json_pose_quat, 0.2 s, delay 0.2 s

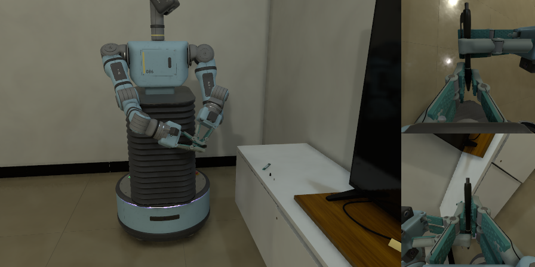R 487 137 599, -6 90 -43, 45 -36 -82, 9. L 436 132 587, 45 -45 -77, 1 -86 51, 11. Camera 1545 0 963, -95 12 -28, 13 99 0
{"right": {"position": [0.487, 0.137, 0.599], "rotation": [0.523, -0.820, -0.210, -0.096], "gripper": 0.009}, "left": {"position": [0.436, 0.132, 0.587], "rotation": [0.255, 0.938, 0.066, 0.224], "gripper": 0.011}}

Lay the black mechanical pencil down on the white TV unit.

{"right": {"rotation": [0.523, -0.820, -0.211, -0.096], "gripper": 0.024}, "left": {"gripper": 0.000}}
